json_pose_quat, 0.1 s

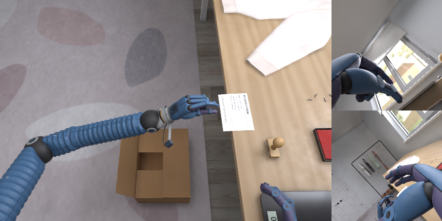R 683 -111 978, 1 100 1, 99 -1 12, 116, tips 15 -27 139, 23 111 142, 6 111 142, -11 111 137. L 928 148 789, 77 -62 -13, -10 8 -99, 10, tips 17 -23 144, 15 -62 142, 6 -35 81, -8 -31 71. Camera 538 -49 1546, 31 36 -88, 70 -71 -4
{"right": {"position": [0.683, -0.111, 0.978], "rotation": [0.468, -0.471, -0.524, -0.533], "gripper": 0.116, "thumb": [0.015, -0.027, 0.139], "index": [0.023, 0.111, 0.142], "middle": [0.006, 0.111, 0.142], "ring": [-0.011, 0.111, 0.137]}, "left": {"position": [0.928, 0.148, 0.789], "rotation": [0.284, -0.323, 0.679, -0.595], "gripper": 0.010, "thumb": [0.017, -0.023, 0.144], "index": [0.015, -0.062, 0.142], "middle": [0.006, -0.035, 0.081], "ring": [-0.008, -0.031, 0.071]}}

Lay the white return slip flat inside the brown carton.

{"right": {"position": [0.684, -0.111, 0.978]}, "left": {"position": [0.924, 0.151, 0.769], "rotation": [0.309, -0.305, 0.634, -0.640], "gripper": 0.008, "thumb": [0.015, -0.021, 0.143], "middle": [0.006, -0.034, 0.081], "ring": [-0.008, -0.032, 0.071]}}
